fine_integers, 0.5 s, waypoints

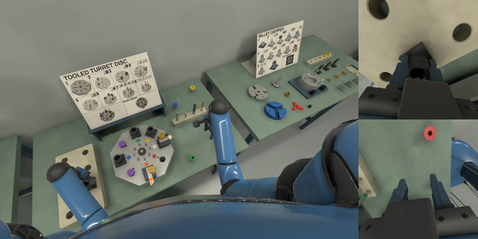R 438 -244 972, 0 0 -100, -97 -24 0, 46. L 331 400 877, 0 0 -100, 86 -52 0, 38. Base. Head -11 58. Camera 98 -14 1718, 52 -10 -85, -20 -98 0
43776,-24420,97226,-24767,19320,-63,4561,33135,40031,87725,-27337,-15421,-14,3758,0,0,0,-1995,10161

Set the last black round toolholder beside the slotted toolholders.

43788,-24429,97218,-24767,19321,-63,4561,33450,38322,97964,-28048,-13911,-856,2658,0,-1,1,-1974,10161
